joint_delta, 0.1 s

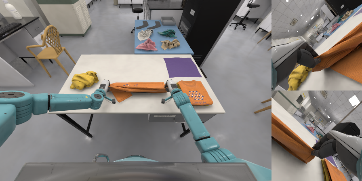R joints 14 12 -14 85 -11 -28 27, 589 -225 881, 51 0 -86, 86 1 51, 0, tips 15 36 125, 22 50 126, 6 51 126. L joints 65 35 -108 85 -20 -55 117, 587 195 882, 51 0 -86, -86 0 -51, 0, tips 16 -45 121, 16 -59 125, 3 -54 124. Torso joints 398. Base. Head 0 52. Camera 116 0 1447, 62 0 -79, 0 -100 0

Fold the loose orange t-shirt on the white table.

R450477530503449570512500t505537481i496476487m499488493 L467499486504428459550500t503477488i504522491m502509495 B500500500 E500500
